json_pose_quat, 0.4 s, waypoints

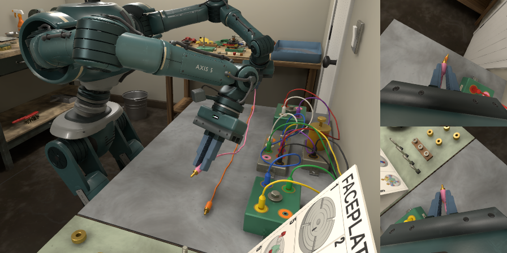R 481 -283 123, -25 -49 -83, -89 46 0, 12. L 489 319 124, -16 54 -83, 96 29 0, 12. Base. Camera 657 -809 484, -33 84 -44, 93 36 0
{"right": {"position": [0.481, -0.283, 0.123], "rotation": [0.246, 0.499, -0.818, 0.149], "gripper": 0.012}, "left": {"position": [0.489, 0.319, 0.124], "rotation": [0.233, -0.570, -0.768, -0.177], "gripper": 0.012}, "base": [0.000, 0.000, 0.000]}

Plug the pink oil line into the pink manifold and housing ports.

{"right": {"position": [0.514, -0.208, 0.201], "rotation": [0.139, 0.324, -0.935, 0.045], "gripper": 0.000}, "left": {"position": [0.532, 0.317, 0.200], "rotation": [0.131, -0.486, -0.861, -0.078], "gripper": 0.000}}
